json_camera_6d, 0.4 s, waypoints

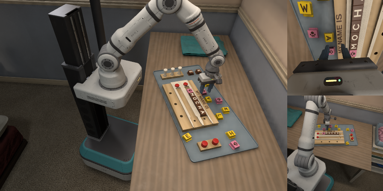R 355 -27 1087, -1 70 71, -97 16 -17, 39. Base. Camera 826, 1 -70 -71
{"arm": {"position": [0.355, -0.027, 1.087], "rotation": [0.231, 0.694, -0.682, -0.973, 0.156, -0.172], "gripper": 0.039}, "base": [0.000, 0.000, 0.000]}

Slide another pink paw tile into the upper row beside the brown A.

{"arm": {"position": [0.369, -0.050, 1.131], "rotation": [0.228, 0.700, -0.677, -0.974, 0.157, -0.165], "gripper": 0.039}, "base": [0.000, 0.000, 0.000]}
